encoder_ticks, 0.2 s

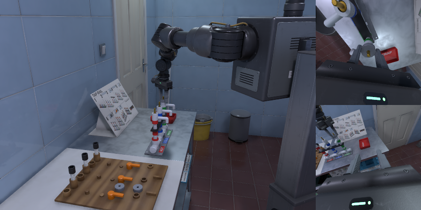R joints 80 54 -124 105 20 -7 -104, 604 -215 294, 66 67 -34, 71 -70 0, 48. L joints 93 13 -126 56 -61 21 62, 655 240 224, 0 0 -100, 97 25 0, 40. Torso joints 932. Camera -646 788 682, 88 -35 -33, -37 -93 -1
2963,2662,642,3245,2277,1966,864,48,3106,2199,610,2686,1358,2292,2754,40,932

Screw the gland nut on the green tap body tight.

2966,2663,643,3247,2275,1965,865,48,3117,2199,586,2700,1379,2305,2414,30,931
